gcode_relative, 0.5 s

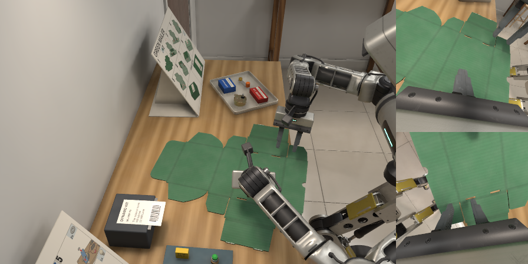R 368 -69 916, 10 14 -98, 98 -20 7, 40. L 474 73 907, -2 -71 -71, -100 1 3, 0. Base. Camera 523 795 1688, 11 -76 -64, -99 -12 -3

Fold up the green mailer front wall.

T1 G91 G1 X-44.1 Y47.5 Z-8.5 A-9.8 B-22.9 C3.5 S48.3
T2 G91 G1 X-21.1 Y-32.2 Z4.3 A-2.6 B-1.3 C-12.4 S0.0
